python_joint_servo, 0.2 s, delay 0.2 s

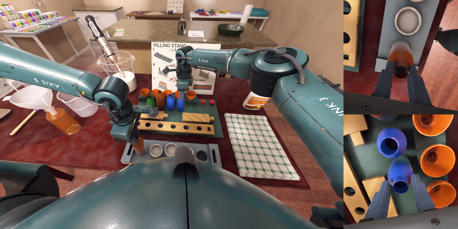R joints 94 -2 -113 45 -70 77 -45, 579 -5 110, -1 0 -100, 100 -1 -1, 34. L joints 117 44 -124 137 -87 66 -4, 301 159 135, -1 -1 -100, -100 0 1, 22. Torso joints 491. Base. Head 5 50. Camera 106 7 515, 64 6 -76, 9 -100 0
right.servo_j([1.640, -0.039, -1.965, 0.794, -1.230, 1.349, -0.786])
right.gripper.move(0.034)
left.servo_j([2.040, 0.775, -2.165, 2.386, -1.511, 1.155, -0.071])
left.gripper.move(0.022)
torso.move(0.491)
base.move(0.000, 0.000, 0.000)
head.move(0.087, 0.868)

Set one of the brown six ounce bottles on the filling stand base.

right.servo_j([1.639, -0.041, -1.965, 0.790, -1.231, 1.349, -0.788])
right.gripper.move(0.020)
left.gripper.move(0.037)
